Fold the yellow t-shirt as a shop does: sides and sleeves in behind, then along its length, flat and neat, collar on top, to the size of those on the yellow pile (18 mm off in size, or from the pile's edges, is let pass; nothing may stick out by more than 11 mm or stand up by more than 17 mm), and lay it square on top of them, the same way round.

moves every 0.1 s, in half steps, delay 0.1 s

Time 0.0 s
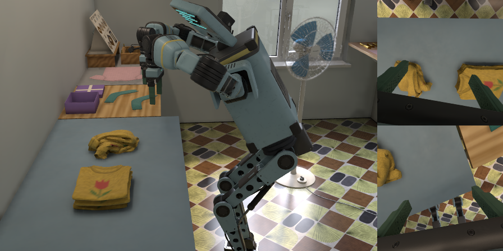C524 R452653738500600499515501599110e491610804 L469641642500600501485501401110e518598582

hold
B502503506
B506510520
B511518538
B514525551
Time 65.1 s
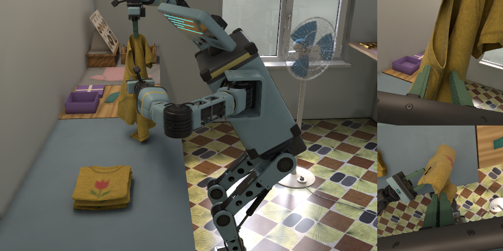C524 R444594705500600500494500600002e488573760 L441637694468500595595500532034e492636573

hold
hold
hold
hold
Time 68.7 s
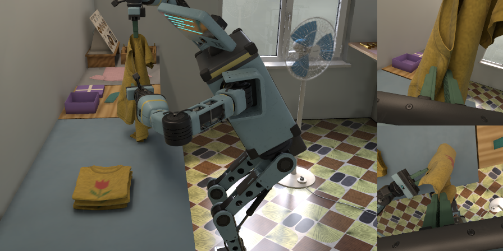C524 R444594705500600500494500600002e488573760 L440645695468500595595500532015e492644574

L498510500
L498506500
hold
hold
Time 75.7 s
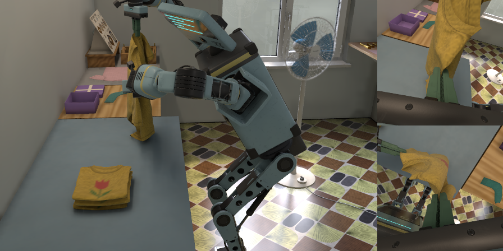C524 R444594712500600500431500573002e485576768 L444643677484544588599501517002e503603572

R506498512500474500500e504498514 L511468474478506497500e516472506
R506498512500474500500e502500516 L511466476476506497500e512476506
R506500512500474500500e502500514 L511462478476506499500e508478508
R506500512500474498500e502500514 L509462480478506499500e506480512
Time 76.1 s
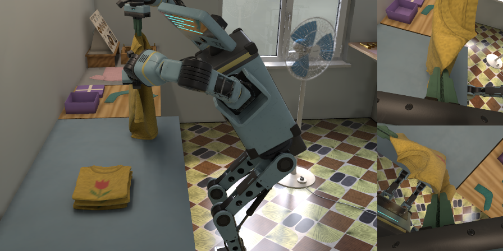C524 R446594715500600500418500558002e486576771 L446636672489559580599501513002e507596574

R506500512500476498500e502500514 L510464484478506497500e502482514
R506500510500476500500e504500514 L510464486478504497500e496482516
R506500510500476500500e502500514 L510464488476504497500e496482520
R506500512500476500500e502502514 L510462488474502499500e493480522
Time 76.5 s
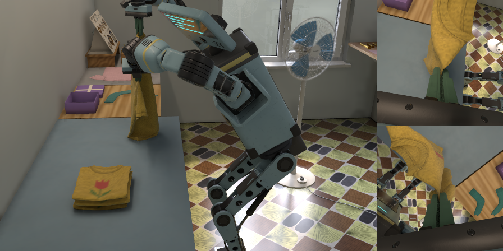C524 R447594717500600500409500541002e486576774 L449628667494572570600500508002e507592576

R506500512500478500500e502502514 L510460490474500499500e493478524
R506502512500478500500e502502514 L510458490474500499500e491478526
R506502510500478500500e502500514 L510458490474500499500e489478530
R506502510500478500500e502502512 L510458490474500499500e489478532
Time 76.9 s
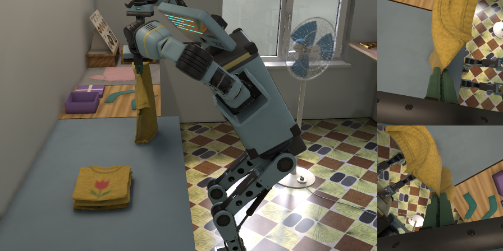C524 R448594720500600500403500524002e487576777 L451620665496583555600500507002e506587581

R508502510500478500500e502502512 L510458490474500499500e487480534
R508500510500478500500e502502512 L510460492474500499500e485480536
R506500510500478500500e502500512 L510460492474500499500e485480538
R506502508500482498500 L510462492474500499500e483482540
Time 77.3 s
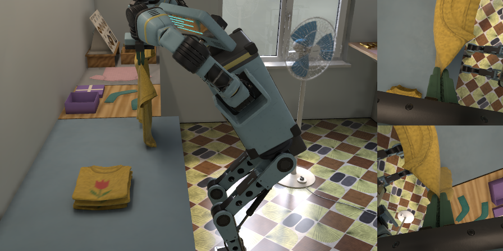C524 R450595722500600500400500508002e488577780 L453611663497593538600500507002e503583588

R508502508500488498500 L510464494474500497500e483484542
R508502506500494500500 L508464494474500497500e483484544
R508502506500496502500 L508466494474500499500e485486542
R508500506500496500500 L508470494476500499500e491484540
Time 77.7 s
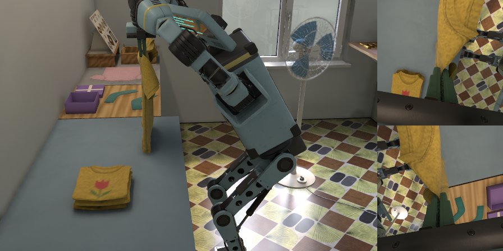C524 R451595724500600500400500496002e488577782 L456602661499598519600500507002e500579597

R506500504 L508476494478500499500
R504500502 L504482496486500500500
R502502502 L502488498492500500500
R502500500500498500500
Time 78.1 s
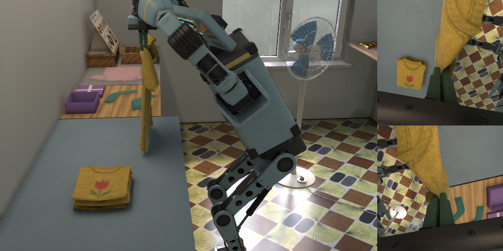C524 R453595725500600500400500494002e488577783 L457597660500600502600500507002e499576604

hold
R500500500
hold
hold
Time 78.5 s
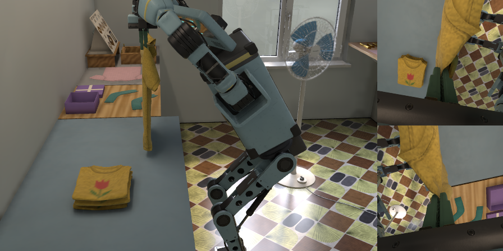C524 R453595725500600500400500493002e488577784 L457596660500600500600500507002e499576605

hold
hold
hold
hold
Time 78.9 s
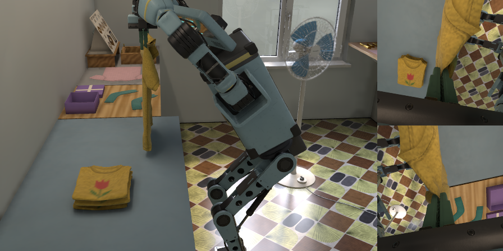C524 R453595725500600500400500493002e488577784 L457596660500600500600500507002e499576605

hold
hold
hold
hold
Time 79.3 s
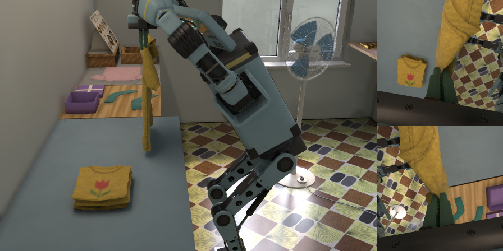C524 R453595725500600500400500493002e488577784 L457596660500600500600500507002e499576605

hold
hold
hold
hold
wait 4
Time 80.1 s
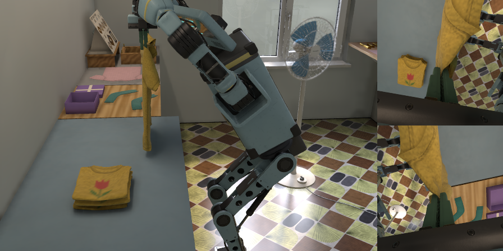C524 R453595725500600500400500493002e488577784 L457596660500600500600500507002e499576605

hold
hold
hold
hold
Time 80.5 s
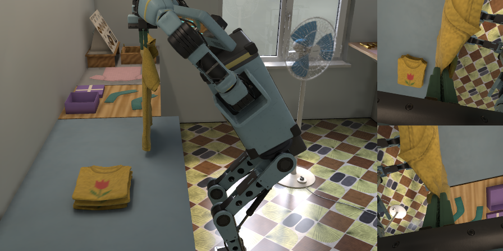C524 R453595725500600500400500493002e488577784 L457596660500600500600500507002e499576605

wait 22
B495500500
B483499500
B468499500
B455498501
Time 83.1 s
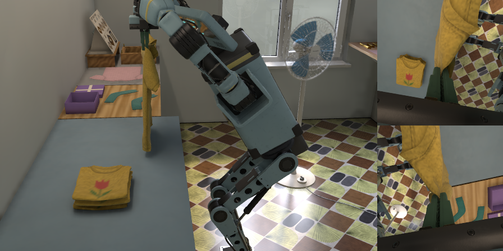C524 R454596725501600500400501493002e491577784 L459596660500600501600500507002e502576605

B446498501
B442498501
L500500500498500500500 B442498500
B447497500
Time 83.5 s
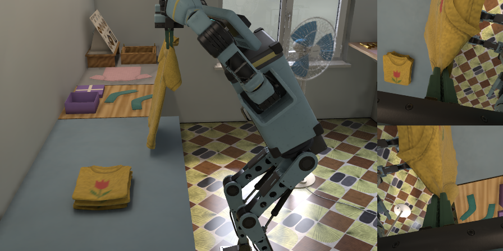C524 R478595727500600500400500493002e513577786 L482595662500600500600500507002e524576607

B456498500
B468499501
B483499501
hold
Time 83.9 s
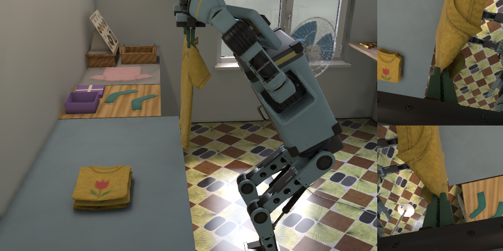C524 R500595729500600500400500493002e533577788 L504595664499600499600501507002e544575609

hold
hold
hold
hold
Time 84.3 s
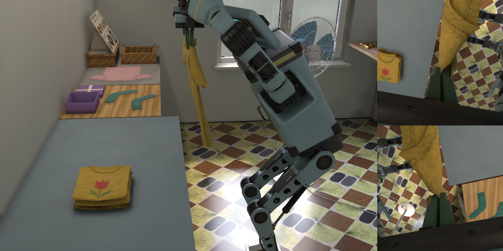C524 R498596729501600500400501493002e533577788 L502596664500600500600500507002e545576610

hold
hold
hold
hold
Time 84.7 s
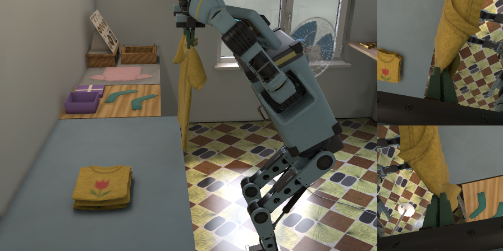C524 R498595729500600500400500493002e533577788 L503596664500600500600500507002e545575610

hold
hold
hold
hold
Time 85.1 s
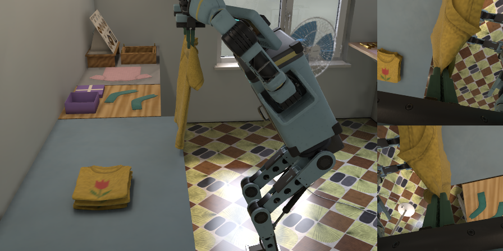C524 R499595729500600500400500493002e533577788 L503596664500600500600500507002e545575610

hold
hold
hold
hold
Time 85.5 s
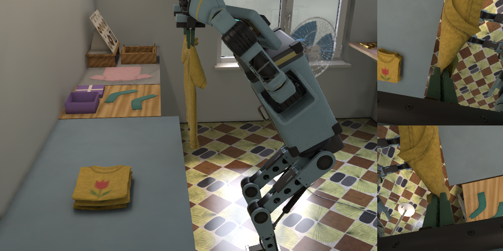C524 R499595729500600500400500493002e533577788 L503596664500600500600500507002e545575610

hold
hold
hold
hold
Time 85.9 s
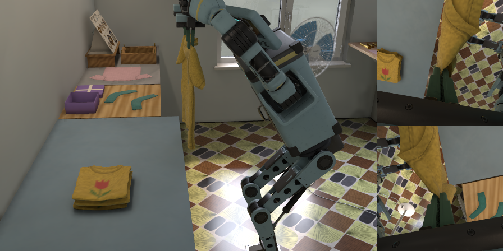C524 R499595729500600500400500493002e533577788 L503596664500600500600500507002e545575610

hold
hold
hold
hold
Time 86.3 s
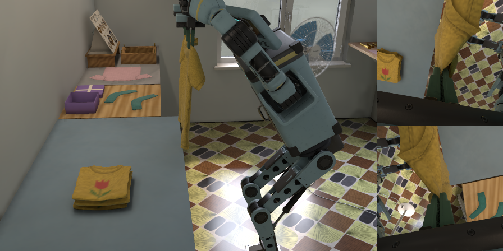C524 R499595729500600500400500493002e533577788 L503596664500600500600500507002e545575610

hold
hold
hold
hold
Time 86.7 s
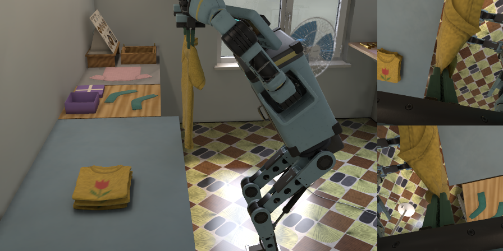C524 R499595729500600500400500493002e533577788 L503596664500600500600500507002e545575610

hold
hold
hold
hold
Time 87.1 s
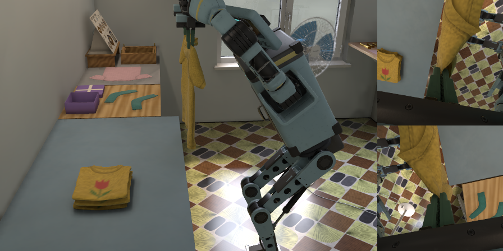C524 R499595729500600500400500493002e533577788 L503596664500600500600500507002e545575610

hold
hold
hold
hold
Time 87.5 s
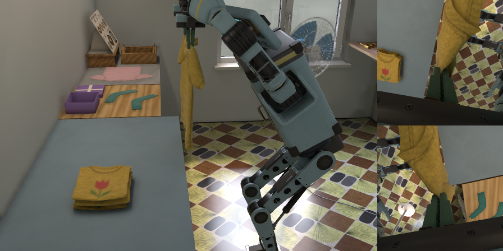C524 R499595729500600500400500493002e533577788 L503596664500600500600500507002e545575610

hold
hold
hold
hold
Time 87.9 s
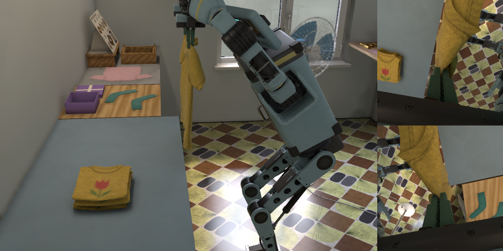C524 R499595729500600500400500493002e533577788 L503596664500600500600500507002e545575610

hold
hold
hold
hold
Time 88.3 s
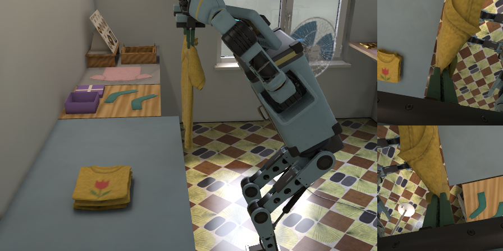C524 R499595729500600500400500493002e533577788 L503596664500600500600500507002e545575610

hold
hold
hold
hold
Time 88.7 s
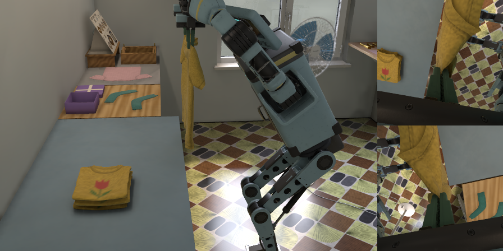C524 R499595729500600500400500493002e533577788 L503596664500600500600500507002e545575610

hold
R506502500 L504502500
R512502500 L512502498
R522504501 L522504495
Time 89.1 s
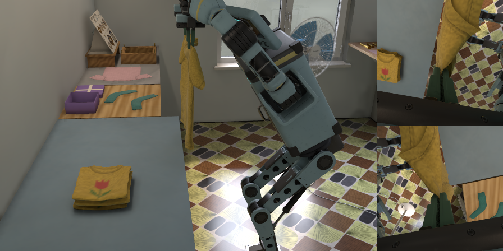C524 R499596729500600500400500493002e534577788 L503596664500600500600500507002e545575609

R530510501 L528510493500502500500
R526522499 L524522493
R516534500500502500500 L516534494
R506544500 L506544496
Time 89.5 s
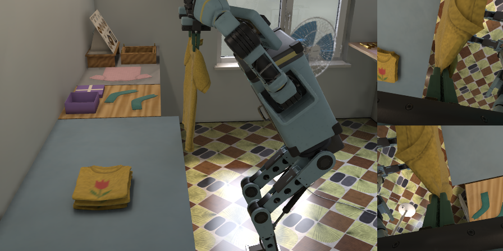C524 R504598729500600500400500493002e535578792 L508598662499600499600501507002e547576605

R500548500e480530516 L500546498
R498548500 L498548498e482530480
R498546500 L498548500502502500500e475536479
R498546500 L498548498e482532480
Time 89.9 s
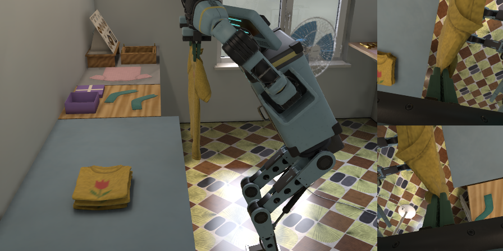C524 R505609729500600500400500494002e532583796 L509610662500600500600500507002e545581600

R498548500 L500546498
R498548502 L498546500
R498546500 L498546500
R498546500 L498548500
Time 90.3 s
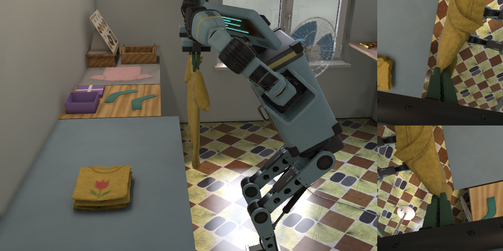C524 R504620729500600500400500494002e530588799 L509620662500600500600500506002e542587596

R496546500 L496548500
R496546500 L496546498
R496548500e494516508 L496546498e496514492
R494548500e494514506 L496546500
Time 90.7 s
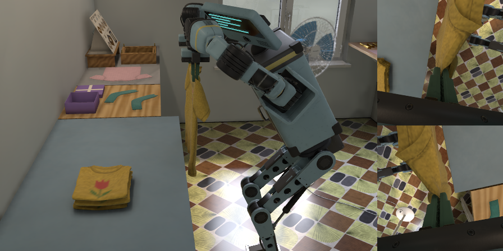C524 R503630729500600500400500494002e527592801 L508630662500600500600500507002e540591594

R494546500 L496546500
R494546500 L494546500
R494546500 L492546498
R494546500 L492546498
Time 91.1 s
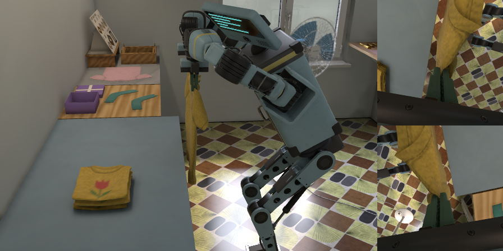C524 R502641729500600500400500494002e526596802 L506640662500600500600500507002e538595593

R492546498 L494546498
R492546498e492516500 L494546500500502500500
R492546500e492516500 L492546500
R492546500e492518502 L490546500
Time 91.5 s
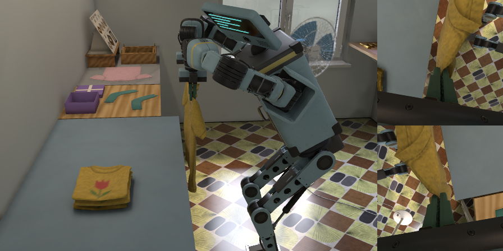C524 R500651729500600500400500494002e524601803 L505651661500600500600500506002e536600591

R490544500e492516500 L490544500
R490540500 L492542498
R492534498 L494536498
R496526500 L496526500
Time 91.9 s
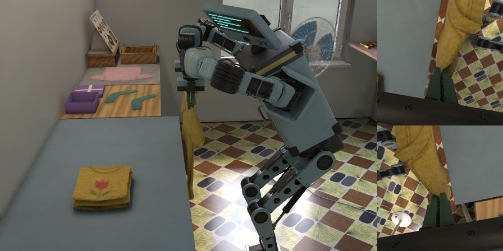C524 R499659729500600500400500494002e522604803 L503659661500600500600500506002e534604591

R498514500 L496514500e500500500
R498506500
R500502500
hold
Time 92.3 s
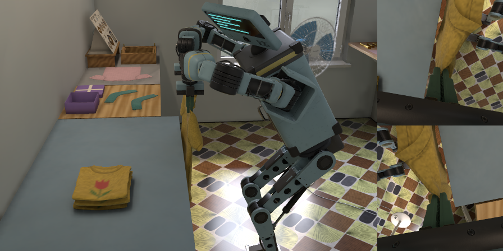C524 R498663728500600500400500494002e521606803 L502663661500600500600500506002e533605591

hold
hold
hold
hold
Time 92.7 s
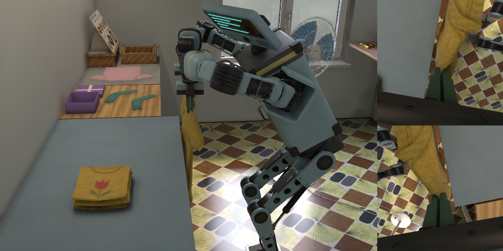C524 R498663728500600500400500494002e521606803 L502663661500600500600500506002e533605591

hold
hold
B501500500
B506500500
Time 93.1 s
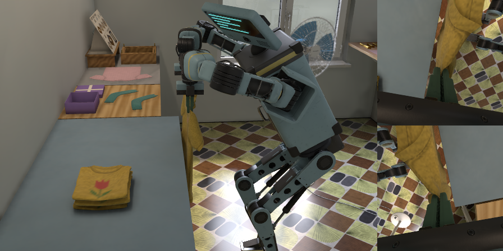C524 R498663728500600500400500494002e521606803 L502663661500600500600500506002e533605591

B517500500
B529500501
B541500501
B550500501
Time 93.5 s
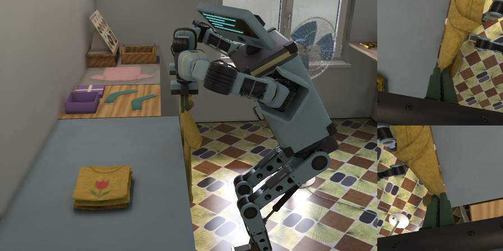C524 R492663728499600500400499494002e514606803 L496663661499600500600501506002e527605591

B557501502
B562501502
B564500502
B564500501
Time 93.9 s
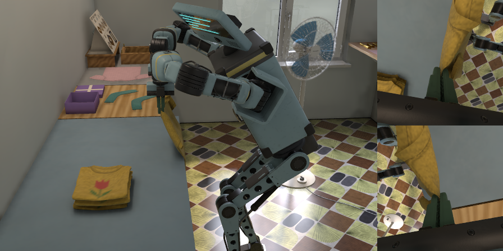C524 R464663725500600500400500493002e490606801 L468663658500600500600500507002e503605589

B562500501
B558500502
B551500502
B543501501
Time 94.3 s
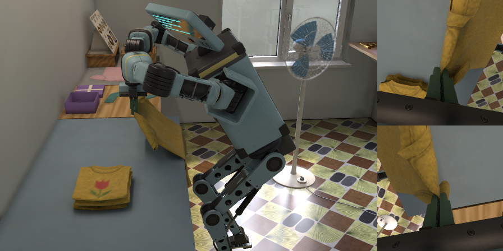C524 R440663724500600500400500493002e462606798 L445663656500600500600500507002e477605587

B532501501
B521500501
hold
hold
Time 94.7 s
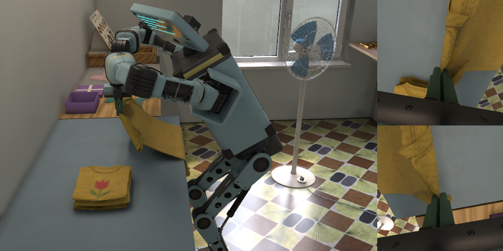C524 R424663722500600500400500493002e447606797 L430663655500600500600500508002e462605585

hold
hold
hold
hold
